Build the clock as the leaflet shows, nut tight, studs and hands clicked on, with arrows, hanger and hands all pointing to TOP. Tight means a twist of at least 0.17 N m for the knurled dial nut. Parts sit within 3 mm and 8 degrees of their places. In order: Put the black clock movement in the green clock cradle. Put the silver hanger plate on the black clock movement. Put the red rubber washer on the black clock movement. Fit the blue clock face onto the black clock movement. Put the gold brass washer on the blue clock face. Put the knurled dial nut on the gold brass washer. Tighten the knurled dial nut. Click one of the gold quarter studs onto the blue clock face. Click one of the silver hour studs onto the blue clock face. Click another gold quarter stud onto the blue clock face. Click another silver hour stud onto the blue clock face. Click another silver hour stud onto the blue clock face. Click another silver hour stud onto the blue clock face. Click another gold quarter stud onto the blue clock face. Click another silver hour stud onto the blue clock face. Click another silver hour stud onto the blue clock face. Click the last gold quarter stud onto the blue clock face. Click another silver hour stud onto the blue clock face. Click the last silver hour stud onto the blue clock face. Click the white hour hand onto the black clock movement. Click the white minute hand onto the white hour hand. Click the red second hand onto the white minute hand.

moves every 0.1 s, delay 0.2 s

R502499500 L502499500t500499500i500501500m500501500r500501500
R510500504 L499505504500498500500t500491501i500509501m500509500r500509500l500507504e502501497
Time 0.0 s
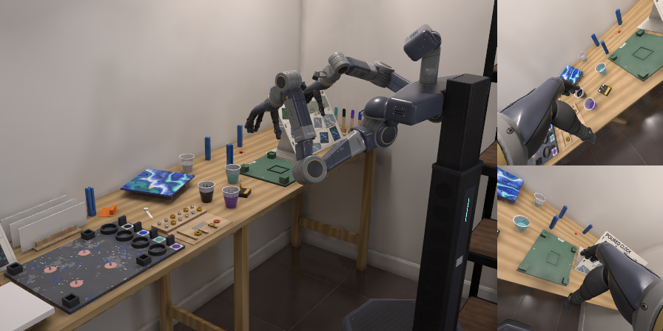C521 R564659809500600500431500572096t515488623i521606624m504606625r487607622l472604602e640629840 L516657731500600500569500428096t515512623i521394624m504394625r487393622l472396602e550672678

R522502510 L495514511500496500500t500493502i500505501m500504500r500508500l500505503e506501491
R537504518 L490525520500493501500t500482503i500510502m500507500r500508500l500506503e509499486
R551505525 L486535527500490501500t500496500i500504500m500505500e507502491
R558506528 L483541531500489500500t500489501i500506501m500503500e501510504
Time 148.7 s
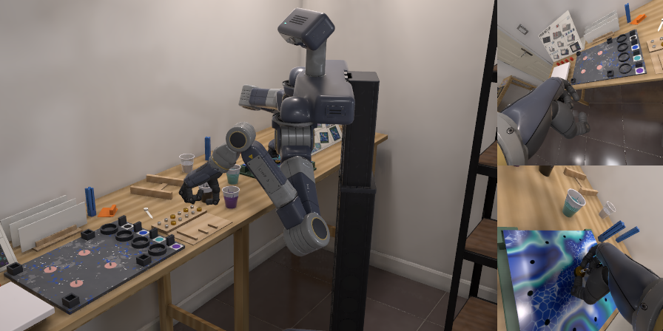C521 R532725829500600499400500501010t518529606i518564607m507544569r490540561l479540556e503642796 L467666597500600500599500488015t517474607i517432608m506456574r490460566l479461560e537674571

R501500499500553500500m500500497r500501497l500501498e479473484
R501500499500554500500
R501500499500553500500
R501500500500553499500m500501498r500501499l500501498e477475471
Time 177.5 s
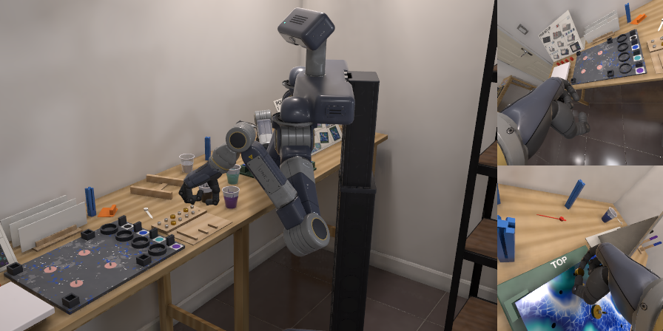C521 R515721843500600500510500599006t517532607i519560608m506545563r490543556l478541551e519699745 L467666597500600500599500488015t517474607i517432608m506456574r490460566l479461560e537674571

R501504501
R501503500
hold
hold
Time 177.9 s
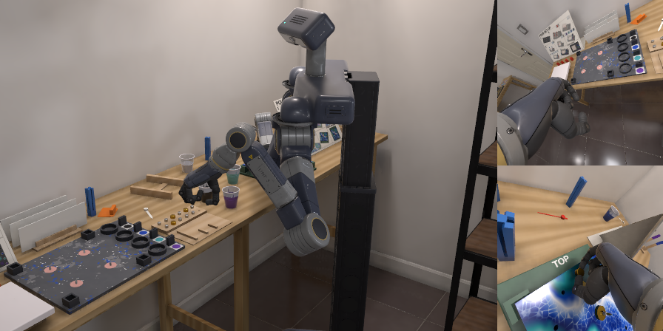C521 R515723843500600500510500599006t517532607i519560608m506545563r490543556l478541551e520699744 L467666597500600500599500488015t517474607i517432608m506456574r490460566l479461560e537674571

R501500500
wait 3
R501502500
R501504500
R501504500
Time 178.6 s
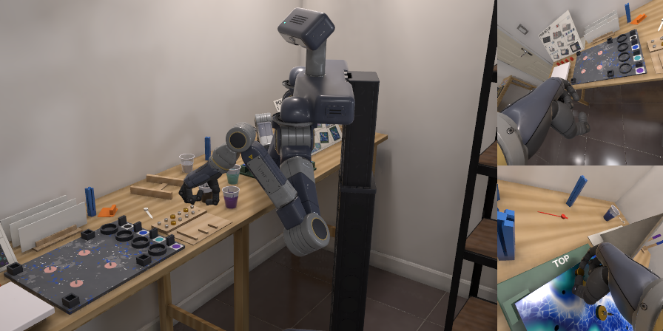C521 R515724843500600500510500599006t517532607i519560608m506545563r490543556l478541551e520700744 L467666597500600500599500488015t517474607i517432608m506456574r490460566l479461560e537674571

R501504500
hold
hold
R501501500t500502499i500496498
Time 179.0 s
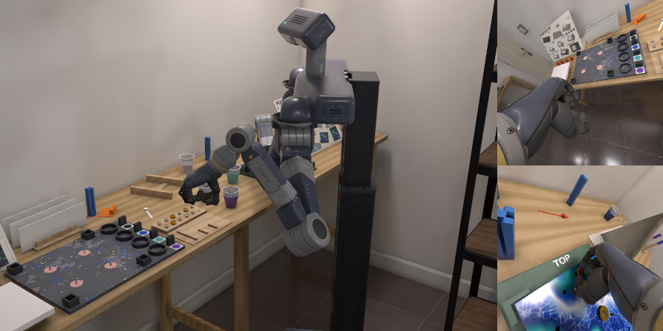C521 R515725843499600501510499599006t517532606i519560608m506545563r490543556l478541551e521700744 L467666596500600500599500488015t517474607i517432608m506456574r490460566l479461560e537674571

R501499500t500500501i500499500
Rt500498500i500501500
R501498499t500497500i500503500
R501488496500499500500t500496501i500504500
R500476492500498500500t500498500
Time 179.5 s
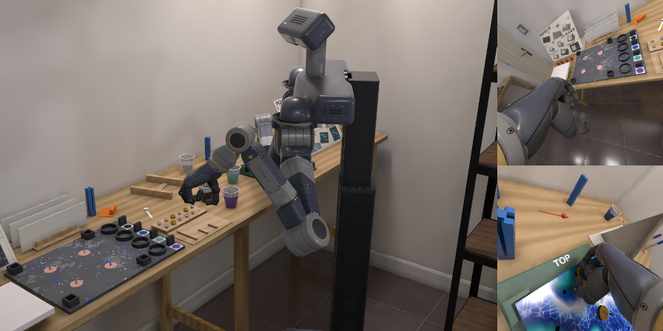C521 R515725843500600500510500599007t517531607i519561608m506545563r490543556l478541551e521700744 L467666597500600500599500488015t517474607i517432608m506456574r490460566l479461560e537674571

R499464481500496500500m500499502r500499502l500499501
R500457471500494500500i499501500m500499506r500498503l500499503e512504500
R500455467499493500500m500499508r500499503e521506506
R500455467499493500500m500499507r500499506l501499505e519504513
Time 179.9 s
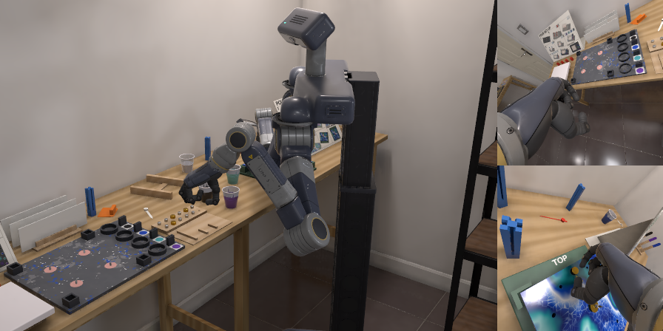C521 R514715838500600500507500600012t517528607i519565608m506544563r490543557l478541551e520700744 L467666597500600500599500488015t517474607i517432608m506456574r490460566l479461560e537674571

R500460470499494500500m500500505e514501516
R500467475499495500500r500499505e509499518
R500475482499496500500m500501502r500500502l500500502e505498517
R501483487499497500500r500500502e503498514
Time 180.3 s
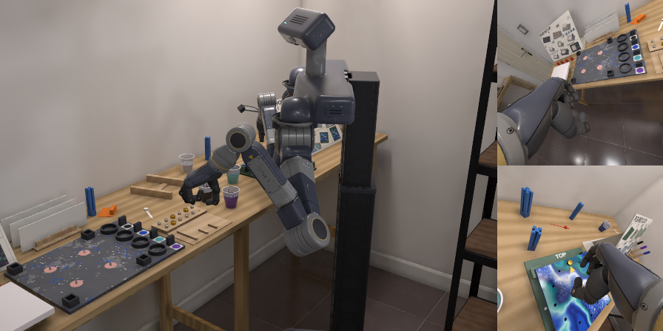C521 R514697825500600501498499600012t517528607i518566608m506543571r490541562l478540556e528701748 L467666597500600500599500488015t517474607i517432608m506456574r490460566l479461560e537674571

R502491493l500500502e501498508
R502497498e500499504
hold
R501500501
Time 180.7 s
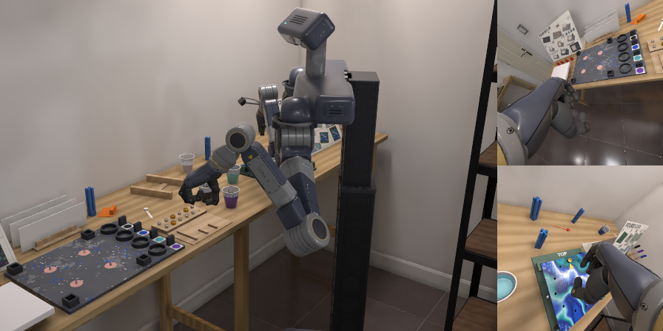C521 R513688818500600500492500600012t517528607i518566608m506544574r490541566l478539559e530701753 L467666597500600500599500488015t517474607i517432608m506456574r490460566l479461560e537674571

hold
hold
B500503496
B500512484
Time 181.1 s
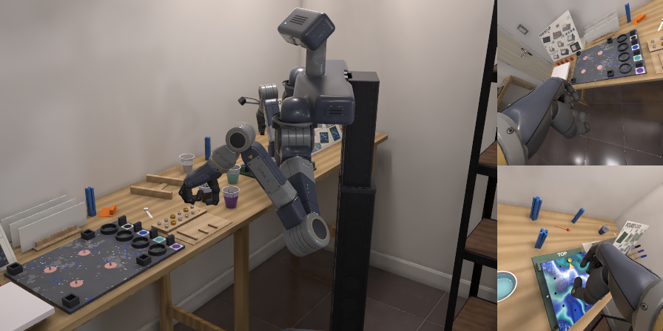C521 R513687818500600500492500600012t517528607i518566608m506544574r490541566l478539559e530701754 L467666597500600500599500488015t517474607i517432608m506456574r490460566l479461560e537674571

B500524468
B500536454
B501545443
B501550436
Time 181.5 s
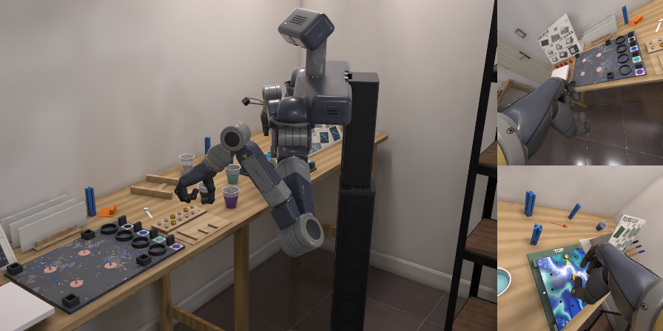C521 R520688816500600499497501600012t517528607i518566608m506544574r490541566l478539559e533701750 L463665598500600500599500483015t517474607i517432608m506456574r490460566l479461560e531674567

B501550434
B502547437
B502542445
B500533456
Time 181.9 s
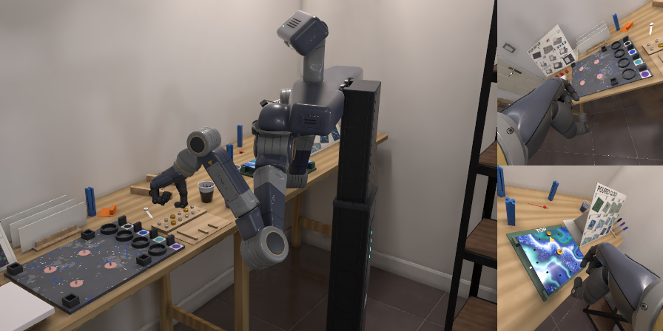C521 R542687798500600500516500599012t517528607i518566608m506544574r490541566l478539559e543701733 L444666594500600501594500465015t517474607i517432608m506456574r490460566l479461560e506674553

B500522471
B500509488
hold
hold
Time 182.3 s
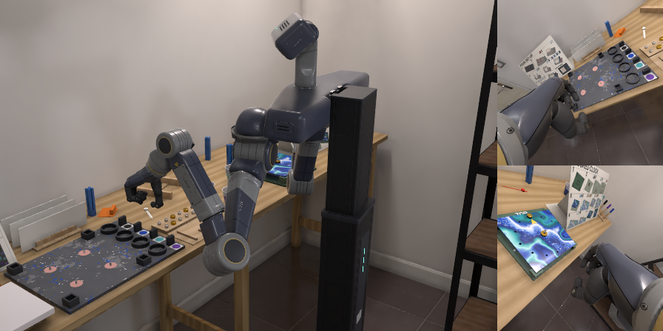C521 R555687785500600500530500595012t517528607i518566608m506544574r490541566l478539559e547701719 L430666596501600501588500452015t517474607i517432608m506456574r490460566l479461560e486674547

hold
hold
hold
hold
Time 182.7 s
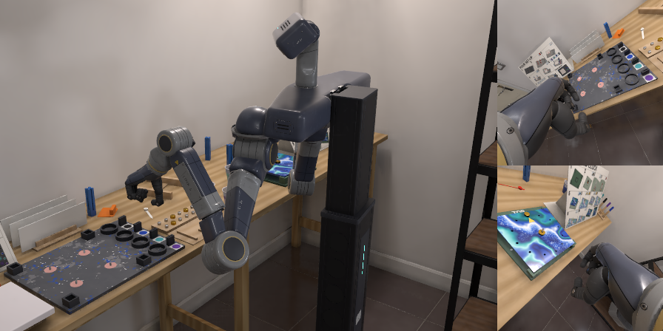C521 R557688786500600500530500595012t517528607i518566608m506544574r490541566l478539559e547701719 L431666598500600500588500452015t517474607i517432608m506456574r490460566l479461560e486674547

hold
hold
hold
hold
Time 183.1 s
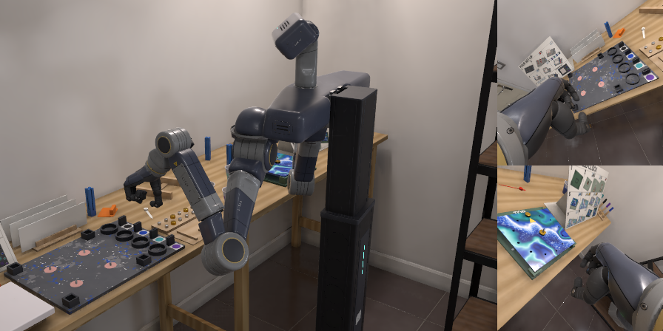C521 R556687785500600500530500595012t517528607i518566608m506544574r490541566l478539559e547701719 L431666597500600500588500452015t517474607i517432608m506456574r490460566l479461560e486674547

hold
R499500501501500499500
R496501503501501498500
R494502504501502498500
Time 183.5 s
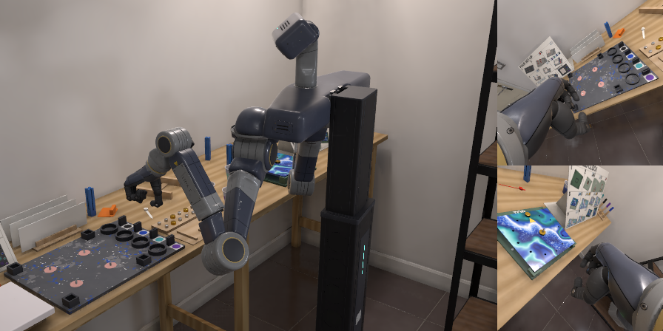C521 R556687785500600500530500595012t517528607i518566608m506544574r490541566l478539559e547701719 L431666597500600500588500452015t517474607i517432608m506456574r490460566l479461560e486674547

R492503505502502497500
R488503507504501495500
R485503508505501494500
R481502508506501494500
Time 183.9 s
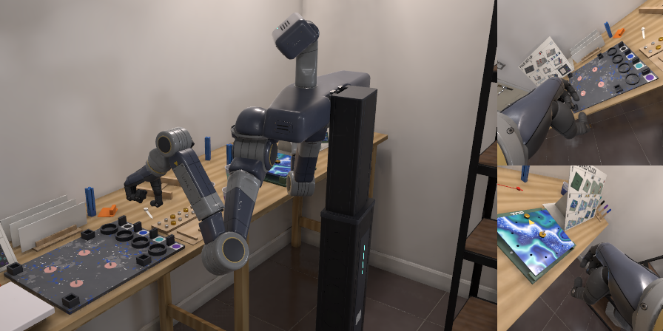C521 R552689787505600503532496595012t517528607i518566608m506544574r490541566l478539559e547701718 L431666597500600500588500452015t517474607i517432608m506456574r490460566l479461560e486674547

R477501508508500493500
R472500508511499492500
R466498507513497492500
R458496505515495492500
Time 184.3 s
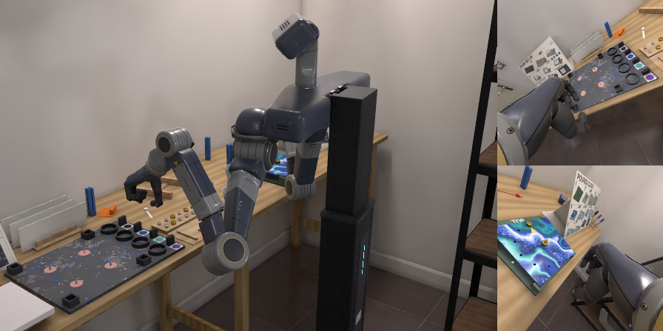C521 R543689792516598514532482593012t517528607i518566608m506544574r490541566l478539559e546702714 L431666597500600500588500452015t517474607i517432608m506456574r490460566l479461560e486674547

R450494502518492492500
R442492496521488493500
R433488487523484495500
R424485477525480497500
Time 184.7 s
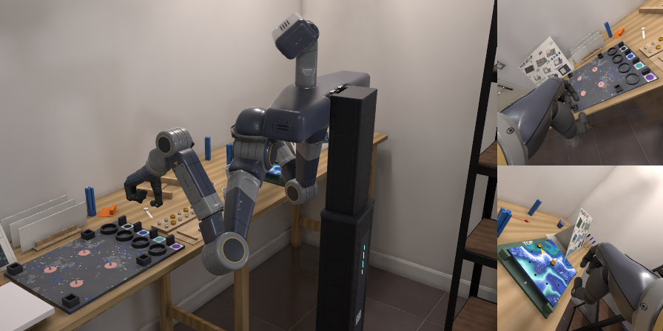C521 R523687794525588540519455588012t517528607i518566608m506544574r490541566l478539559e547703709 L431666597500600500588500452015t517474607i517432608m506456574r490460566l479461560e486674547

R416482464527475500500
R408478449528468504500
R404473432528462509500
R408469419526458513500
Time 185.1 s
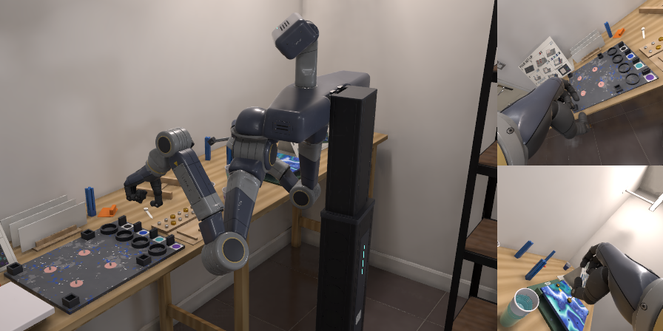C521 R486678783507564576491424564012t517528607i518566608m506544574r490541566l478539559e550704703 L431666597500600500588500452015t517474607i517432608m506456574r490460566l479461560e486674547

R419467416522456515500
R434467423516457515500
R449468434511460513500
R460471445508463509500
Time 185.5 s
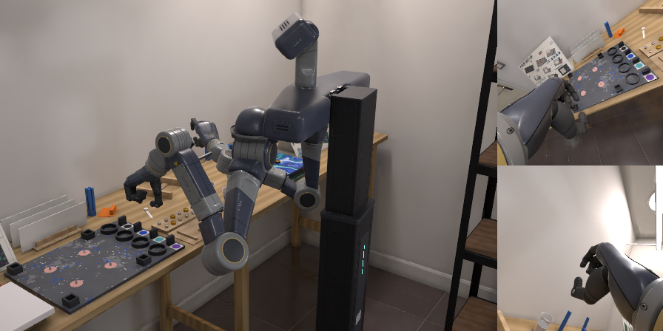C521 R445663747446529579480404521012t517528607i518566608m506544574r490541566l478539559e552704702 L431666597500600500588500452015t517474607i517432608m506456574r490460566l479461560e486674547

R468476454506465506500
R475481462504467502500
R481488468503470497500
R485495474502473493500
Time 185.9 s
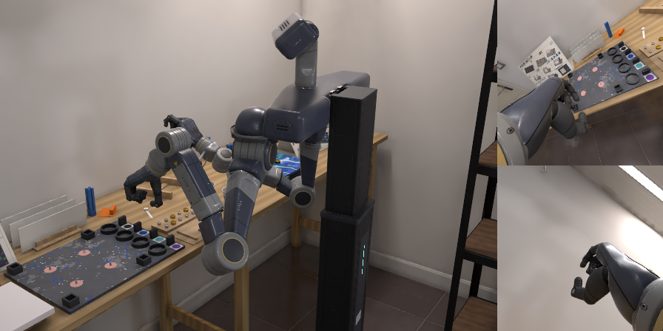C521 R425652721409514540485401500012t517528607i518566608m506544574r490541566l478539559e547704705 L431666597500600500588500452015t517474607i517432608m506456574r490460566l479461560e486674547

R489503479501475488500e488495518
R493511484500478484500e489495516
R497517490499482481500e490494518
R500521495499485478500e491493519
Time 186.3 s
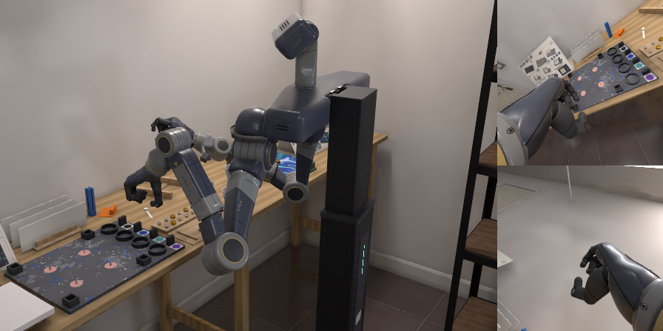C521 R418653707404527501473404490012t517528607i518566608m506544574r490541566l478539559e542702712 L431666597500600500588500452015t517474607i517432608m506456574r490460566l479461560e486674547

R504524500498489476500e491492519
R507525504497493475500e492491520
R510524507497496474500e492489522
R513521509497498474500e491487524
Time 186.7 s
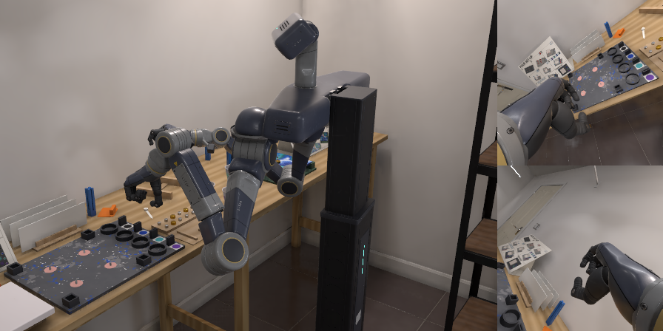C521 R419665704420558482445418484012t517528607i518566608m506544574r490541566l478539559e539699720 L431666597500600500588500452015t517474607i517432608m506456574r490460566l479461560e486674547

R515519512498501474500e491486526
R517516513499504475500e491483528
R519513514500507476500e492480529
R520510515501509478500e493478530
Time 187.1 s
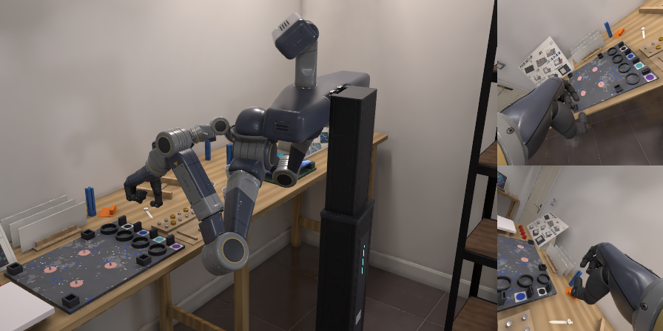C521 R425675708449583478417445486012t517528607i518566608m506544574r490541566l478539559e535694730 L431666597500600500588500452015t517474607i517432608m506456574r490460566l479461560e486674547

R520508516502510480500e494477529
R519507517503511482500e495476526
R518506517504511485500e497477523
R517504517504511488500e498479520
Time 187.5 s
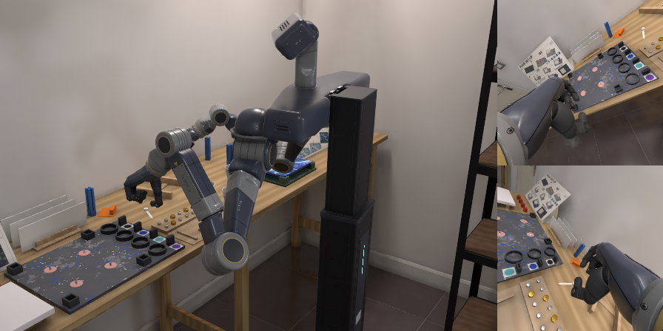C521 R434681716475596486403475499012t517528607i518566608m506544574r490541566l478539559e533685742 L431666597500600500588500452015t517474607i517432608m506456574r490460566l479461560e486674547

R516503516504511489500e499481517
R515503515504510491500e499482514
R513502514504509493500e500485512
R511501512503508494500e499488510
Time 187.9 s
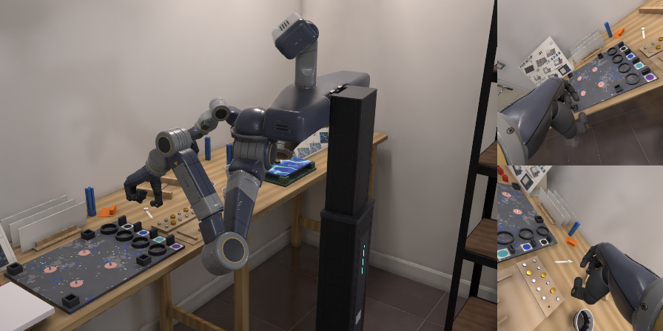C521 R442683723492599494401493515012t517528607i518566608m506544574r490541566l478539559e532676751 L431666597500600500588500452015t517474607i517432608m506456574r490460566l479461560e486674547

R509500509503506496500e499490507
R507500506502504497500e500493505
R504500504501502498500e500495503
hold
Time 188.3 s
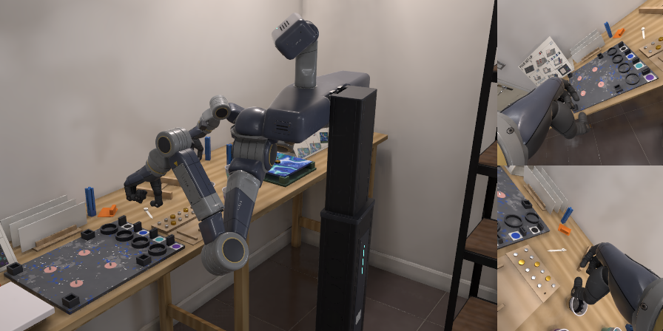C521 R446684728499600499403499526012t517528607i518566608m506544574r490541566l478539559e533671755 L431666597500600500588500452015t517474607i517432608m506456574r490460566l479461560e486674547

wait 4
R502499500
hold
hold
R502511499i499501499
R502524499
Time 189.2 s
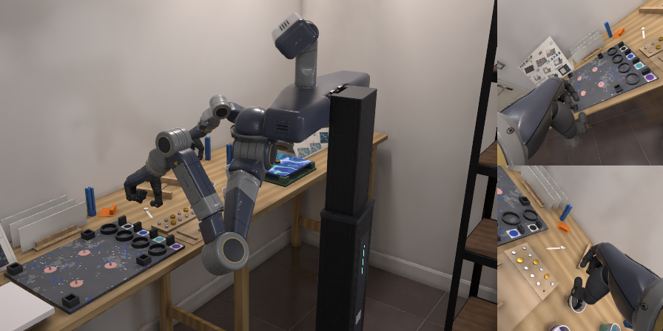C521 R447684729500600500404500527012t517528607i518566608m506544574r490541566l478539559e533670756 L431666597500600500588500452015t517474607i517432608m506456574r490460566l479461560e486674547

R501537501500501501500i500501500
R501547501e519523487
R502552500e519522486
R501550500e518521485
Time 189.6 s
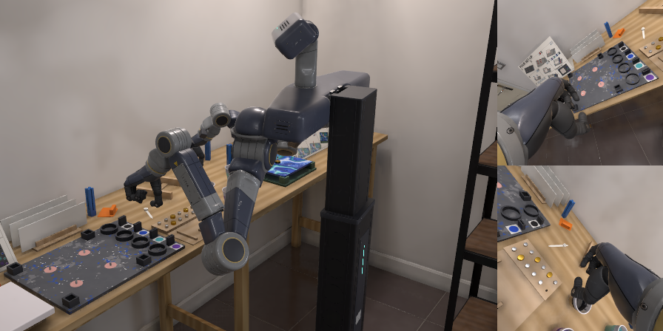C521 R447691729500600500404500527013t517528607i517567608m506544574r490541566l478539559e537676753 L431666597500600500588500452015t517474607i517432608m506456574r490460566l479461560e486674547

R501544500e514517485
R502537500e511513487
R502528500
R501519501
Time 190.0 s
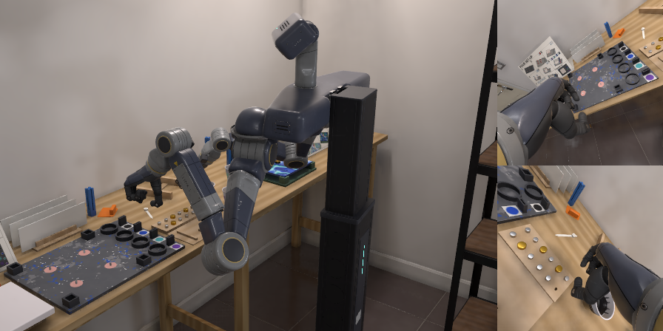C521 R447716729500600500404500527013t517528607i517567608m506544574r490541566l478539559e545684747 L431666597500600500588500452015t517474607i517432608m506456574r490460566l479461560e486674547

R501509500
R501502500
hold
hold
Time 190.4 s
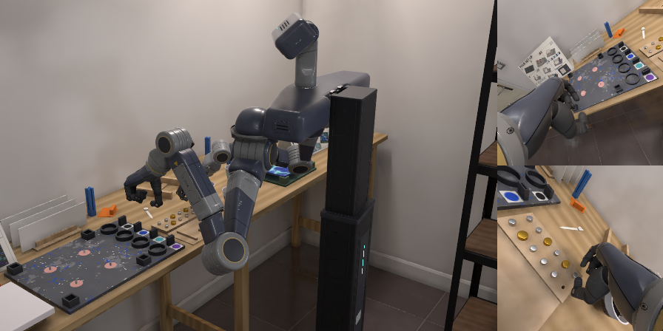C521 R447725729500600500404500527013t517528607i517567608m506544574r490541566l478539559e548688744 L431666597500600500588500452015t517474607i517432608m506456574r490460566l479461560e486674547

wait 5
R501507501
R501514501
R502515501
R502511502
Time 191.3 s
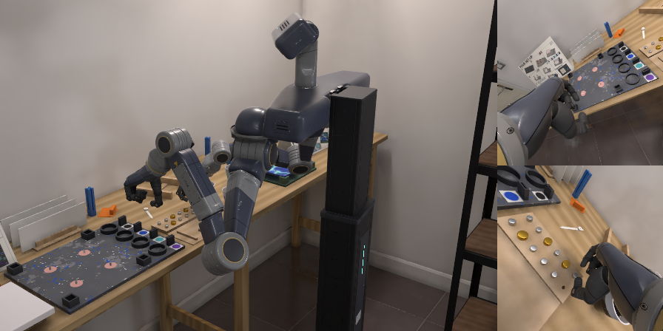C521 R447726729500600500404500528013t517528607i517567608m506544574r490541566l478539559e548688743 L431666597500600500588500452015t517474607i517432608m506456574r490460566l479461560e486674547

R501506501
hold
hold
hold
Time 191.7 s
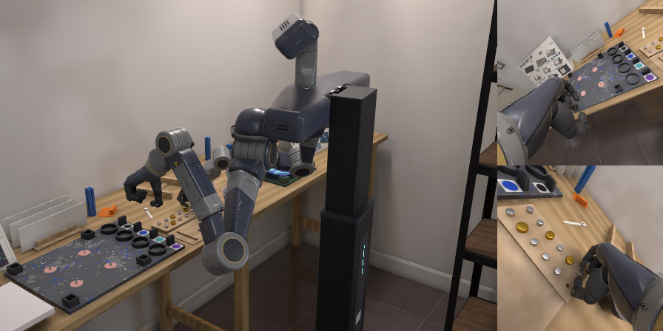C521 R447731730500600500404500528013t517528607i517567608m506544574r490541566l478539559e549690741 L431666597500600500588500452015t517474607i517432608m506456574r490460566l479461560e486674547

Rt500505500i500495500
hold
Ri501495500
Ri501495500
Ri501495500
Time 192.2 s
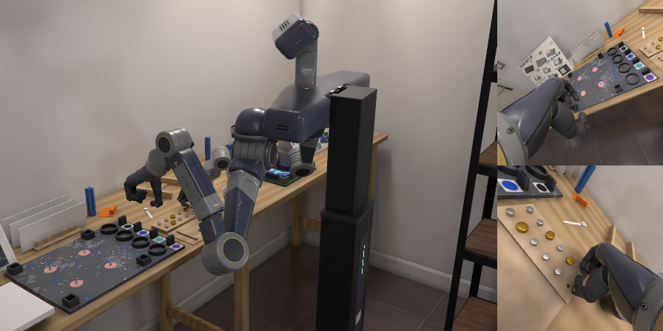C521 R447731730500600500404500528007t517532607i518563608m506544574r490541566l478539559e549690741 L431666597500600500588500452015t517474607i517432608m506456574r490460566l479461560e486674547

Rt500501500i500495500
Rt500503500i500494500
Rt501500499i500499499
Rt501502497i501497497m500500499r500500498l501500499
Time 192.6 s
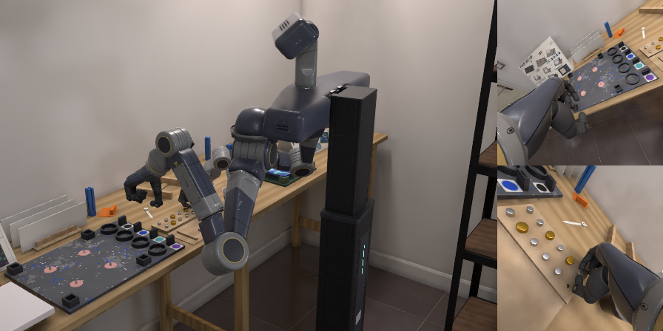C521 R447731730500600500404500528003t517533607i518558609m506544574r490541566l478539559e549690741 L431666597500600500588500452015t517474607i517432608m506456574r490460566l479461560e486674547

Rt501505496i501495496m500500497r500500497l501500497
R501498500
R501495499t500505498i501494497m500500497r500500497l501500497
R501487500m500500497r500500497
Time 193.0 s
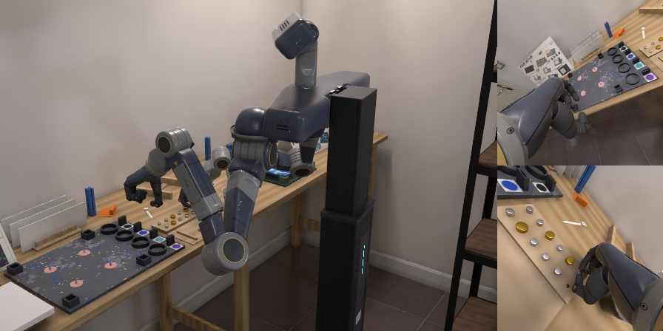C521 R447731730500600500404500528002t518534606i518557608m506544572r490541564l479539557e549690741 L431666597500600500588500452015t517474607i517432608m506456574r490460566l479461560e486674547

R502475500500501499500i501493497m500500497l501501498e493491510
R504462504500503499500m500500497r500500497l500500498e492487514
R508450512500504500500e494485517
R517452525500505500500m500500497r500501497l500500498e505486516
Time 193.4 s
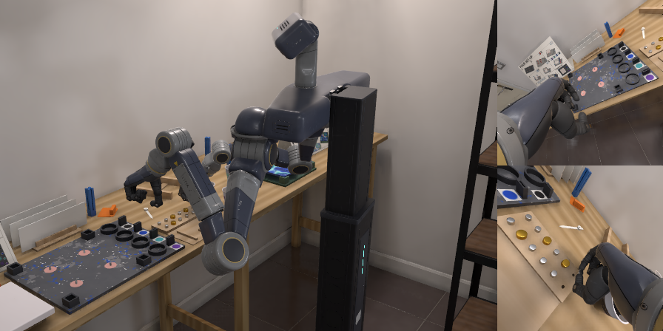C521 R448723730500600500404500529002t518534606i518557608m507544568r490540561l479540555e548688743 L431666597500600500588500452015t517474607i517432608m506456574r490460566l479461560e486674547

R527467540500506500500e520491512
R533483551500506500500m500500497r500501498l500501498e532496507
R536495555500506500500e537499501
R536501555500506500500e536499498
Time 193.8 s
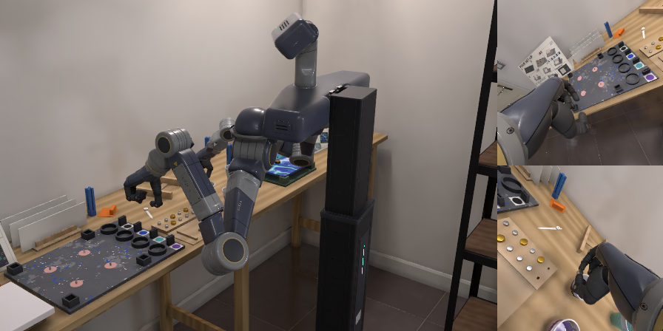C521 R456706743500600500407500537002t518534606i518557608m507544565r490541558l479540552e551683750 L431666597500600500588500452015t517474607i517432608m506456574r490460566l479461560e486674547

R536502555500506499500m500501499r500501499l500501499
R536502555500506499500
R535502555500506500500e525496497
R535503555501506500500e522493499
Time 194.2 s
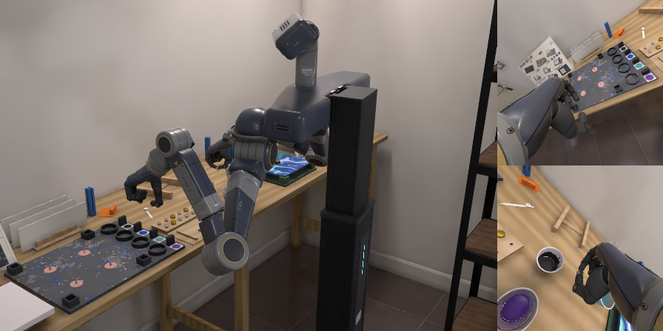C521 R472706768500600500411500545002t517534606i518557608m507545563r490542556l478541551e567682749 L431666597500600500588500452015t517474607i517432608m506456574r490460566l479461560e486674547

R536502555501506500500e518492500
R536502554500506500500e514492502
R535502554500506500500e511491504
R535502554501506500500e508489507
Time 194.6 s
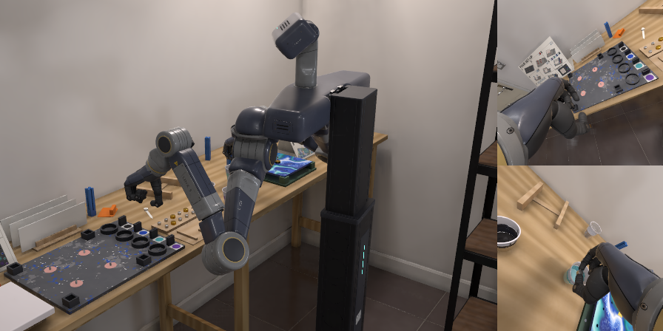C521 R487707793500600500415500553002t517534606i518557608m507545563r490542556l478542551e577680748 L431666597500600500588500452015t517474607i517432608m506456574r490460566l479461560e486674547

R536502554501506500500e505488509
R536502554500506500500e501486511
R535502554500506500500e498484513
R535502554501506500500e494483515
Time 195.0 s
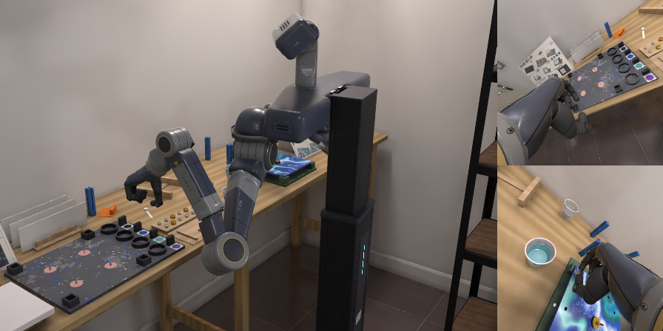C521 R503709817500600500420500561002t517534606i518557608m507545563r490542556l478542551e580675751 L431666597500600500588500452015t517474607i517432608m506456574r490460566l479461560e486674547

R535502554501507500500e490481516
R531507548501506500500e486483516
R525516537501505500500e483488513
R516522524501504500500e484495507
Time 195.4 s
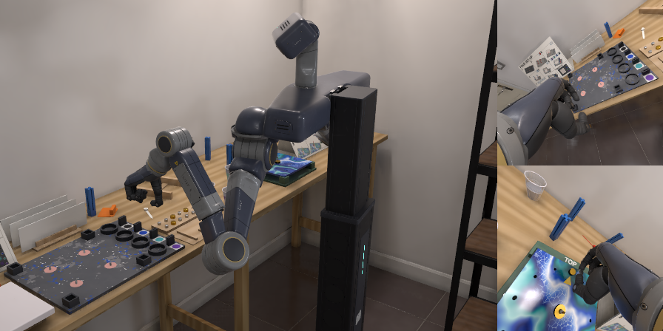C521 R518710841500600500427500568002t517534606i518557608m507545563r490542556l478542551e578667758 L431666597500600500588500452015t517474607i517432608m506456574r490460566l479461560e486674547

R507523510501503500500
R502517501
R500507499t500504498i502493495r499501499
hold
